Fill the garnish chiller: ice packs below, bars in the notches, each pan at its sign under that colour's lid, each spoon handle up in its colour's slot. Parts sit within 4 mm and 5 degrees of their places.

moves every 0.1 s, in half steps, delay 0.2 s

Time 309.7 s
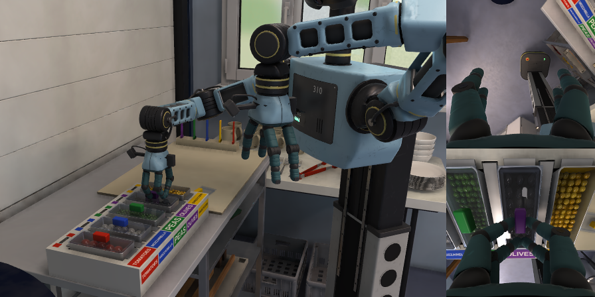C517 R455627533499600500533500595011t518486631i519513631m481507628r481495628e487578602 L522571445500600500464500593112t519566631i519434631m481434631r481566631e592506415

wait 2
R501498502t500505498i500492497m500497498r500503498
R501496502t500501500i500501500m500501500r500501500
Rt500498500i500502500m500502500r500498500
R503494501t500496500i500504500m500504500r500496500
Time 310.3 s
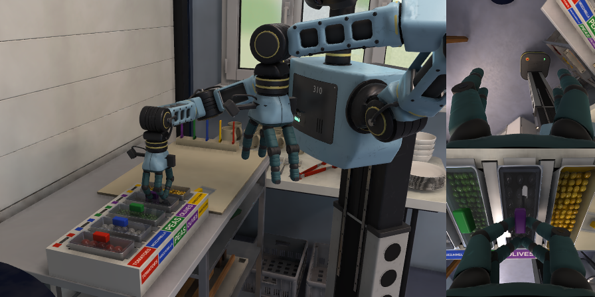C517 R455628533499600500532500595012t518486631i519514631m481508628r481495628e487578602 L522571445500600500464500593112t519566631i519434631m481434631r481566631e592506415

R503474501t500496500r500496500
R504454502500502500500t500500499i500499500m500499500r500499500
R509446513500516500500t500498500i500503500m500506502r500492502
R515454526499530498500m500507502r500490502
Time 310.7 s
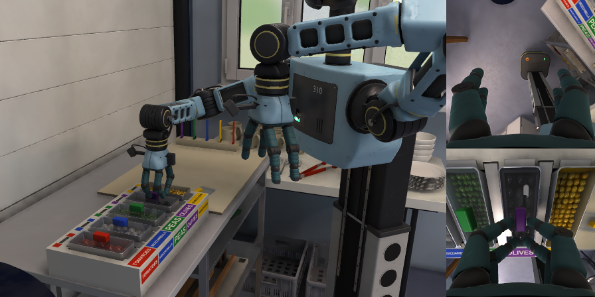C517 R455625533499600500533500595019t518482631i519517631m481511628r481492628e487578602 L522571445500600500464500593112t519566631i519434631m481434631r481566631e592506415

R520470537499542498500t500497501m500508503
R521484543501548497500m500506502r500493502
R523494547502550499500
R523498547502550499500
